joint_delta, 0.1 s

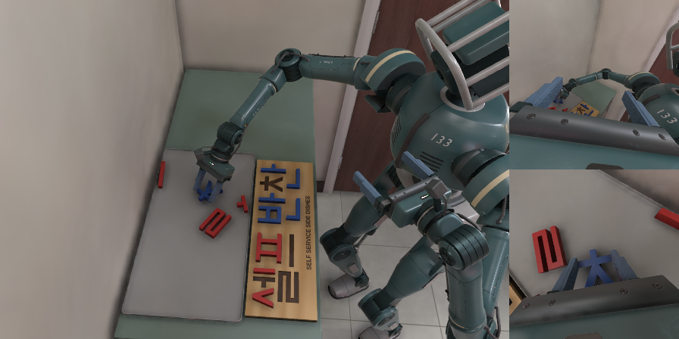R joints 68 55 -88 82 -104 36 7, 598 -301 837, 53 25 -81, 41 -91 -1, 59. L joints 50 37 0 122 -61 75 -13, 347 124 1290, 5 -100 -7, -100 -5 0, 110. Torso joints 399. Base. Camera 825 531 1946, -28 -59 -76, -91 41 2

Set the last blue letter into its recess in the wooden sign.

R518523506542481527538491 B500500500
